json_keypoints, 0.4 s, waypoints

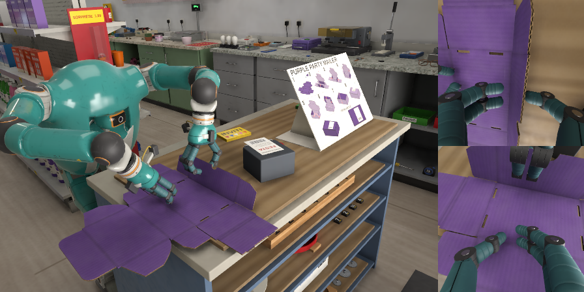R 650 -113 37, -8 58 -81, 97 24 7, 15, tips 0 -17 145, 12 16 147, -12 16 147. L 652 19 55, 0 -14 -99, 1 99 -14, 30, tips 0 29 129, 12 -19 131, -12 -19 130. Base. Camera 1320 -520 513, -67 62 -41, 69 72 -5
{"right": {"points": [659.2, -182.0, 134.4, 632.6, -117.1, 35.4, 666.8, -108.7, 38.0], "thumb": [0.0, -16.6, 145.3], "index": [11.5, 15.6, 146.8], "middle": [-11.5, 16.1, 146.8]}, "left": {"points": [651.3, 35.5, 173.5, 651.8, 44.0, 51.2, 651.2, -5.7, 58.1], "thumb": [0.0, 28.8, 129.5], "index": [11.5, -18.5, 130.5], "middle": [-11.5, -18.6, 130.3]}, "base": [0.0, 0.0, 0.000]}

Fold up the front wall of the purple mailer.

{"right": {"points": [661.7, -180.4, 121.4, 628.0, -117.6, 22.1, 673.1, -106.5, 24.7], "thumb": [0.0, -16.5, 145.4], "index": [11.5, 15.4, 146.1], "middle": [-11.5, 39.3, 152.2]}, "left": {"points": [652.7, 38.3, 171.5, 653.1, 45.1, 49.7, 652.5, 2.3, 55.0], "thumb": [0.0, 28.9, 129.4], "index": [11.5, -10.7, 130.5], "middle": [-11.5, -10.8, 130.3]}, "base": [0.0, -0.1, 0.000]}
